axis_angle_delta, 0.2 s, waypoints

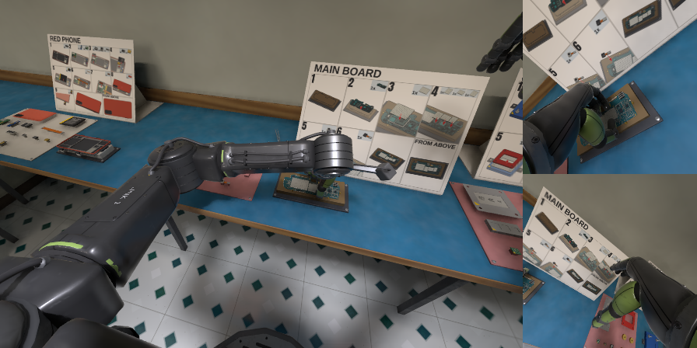R 533 -255 326, 0 0 -100, 100 0 0, 96, tips 15 -12 123, 21 106 124, 4 106 125, -13 107 122, -28 104 102. L 509 -28 19, 0 3 -100, -100 0 0, 9, tips 17 -30 107, 18 -63 107, 7 -44 64, -10 -42 57, -22 -41 52. Base. Head 16 44. Camera 101 21 442, 69 20 -70, 27 -96 0

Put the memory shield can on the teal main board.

right position: 0.0 0.0 0.0; rotation: -0.65 -0.76 0.02 0.1
left position: 0.0 0.0 -0.2; gripper: 0.0; thumb: 0.0 -0.3 -0.2; index: 0.1 0.5 -0.2; middle: 0.0 0.0 0.1; ring: 0.0 0.0 0.0; little: 0.0 0.0 0.0
base: 0.0 0.0 0.0
